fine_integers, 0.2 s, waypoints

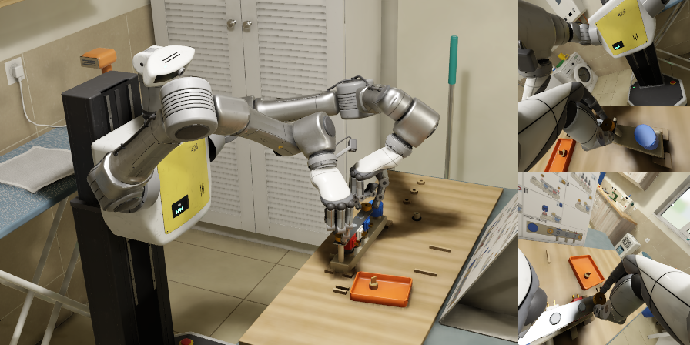R 598 -101 108, 2 -3 -100, 68 -73 4, 13, tips 15 27 134, 17 67 136, 7 47 80, -11 43 71. L 596 56 108, -3 -3 -100, 78 63 -4, 13, tips 15 -29 134, 17 -70 135, 7 -47 80, -11 -43 71. Base. Camera 1184 -1476 954, -45 79 -42, 88 47 -6
59761,-10086,10812,28879,11341,159,1347,1471,2720,13427,1671,6687,13592,690,4687,7996,-1064,4342,7098,59598,5634,10804,-13524,-28177,559,1251,1509,-2946,13407,1678,-6974,13546,691,-4659,7975,-1082,-4333,7106,0,0,0

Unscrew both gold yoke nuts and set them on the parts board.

59724,-10046,10784,27984,13429,191,0,1576,4101,13073,1817,5530,13131,690,4687,7696,-1064,4342,6798,59556,5698,10807,-11423,-29103,572,442,1559,-3744,13208,1729,-6339,13343,688,-4665,7837,-1083,-4333,6960,-2,3,3
